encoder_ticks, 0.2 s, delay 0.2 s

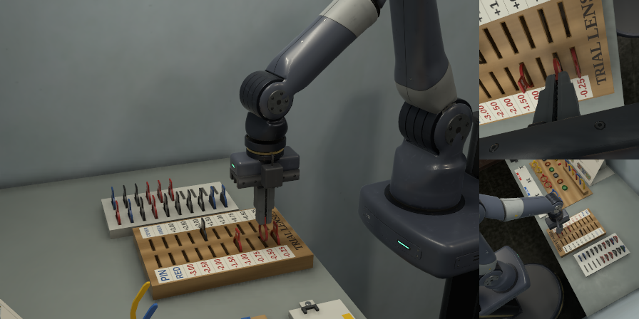R joints -5 28 98 0 54 -80, 457 36 83, 0 0 -100, -100 10 0, 2. Torso joints 456. Camera 872 857 609, -37 -83 -41, -91 41 0
1990,2363,3164,2050,2663,1143,2,456

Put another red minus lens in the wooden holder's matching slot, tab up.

1991,2389,3176,2050,2625,1140,0,456
